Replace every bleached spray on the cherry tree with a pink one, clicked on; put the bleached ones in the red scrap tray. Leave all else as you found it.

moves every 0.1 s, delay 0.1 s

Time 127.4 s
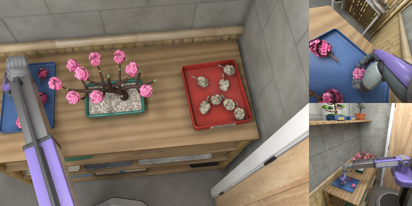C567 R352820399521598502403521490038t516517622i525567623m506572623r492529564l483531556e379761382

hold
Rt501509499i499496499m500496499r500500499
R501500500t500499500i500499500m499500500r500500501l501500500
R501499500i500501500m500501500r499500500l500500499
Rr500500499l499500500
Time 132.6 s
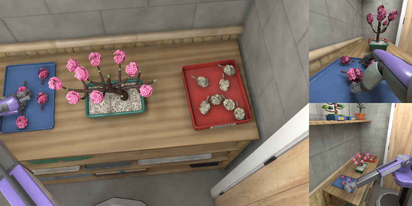C567 R353820398519568571596472501059t515510622i524584623m507584623r491531579l482532570e336789344

Rt500502500i500494500m500494500
Rt500503500i500494500m500494500
Rt500504500i500495500m500494500
R501499500t500504500i500495500m500494500
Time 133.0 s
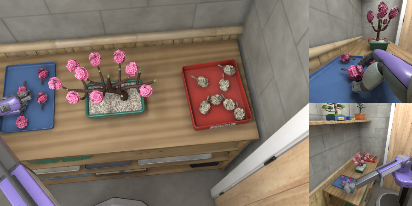C567 R353821399519568571596472501051t515512622i524577623m506578623r491531579l482532570e336790344

Rt500504500i500496500m500494500
Rt500499500i500496500m500499500
Ri500496500
Rt500505499i500499500m500496499
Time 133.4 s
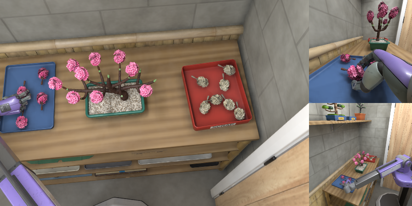C567 R353821399519568571596472502045t515513622i524572623m507574624r491531579l482532570e336790344

Rt501515498i499496500m500492498r500499497l501499498
Rt501522496i499493499m499489497r500499496l501499496
R501495499t501522495i499491498m499488496l502499496
R501490498t501522495i499489498m499486496r500499496l502499496
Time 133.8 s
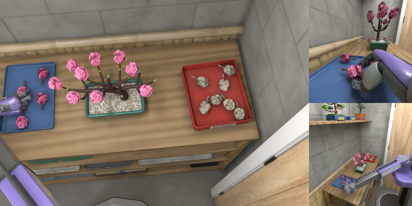C567 R353821399519568571596472502041t515516622i524572623m506573623r491530576l483531567e336789344

R501484498r500499496l501499496
R500482497i499489498r500499496l501499496
R500482497i498488498m500489497r500499496l501499496
R500486498r500499496l501500497
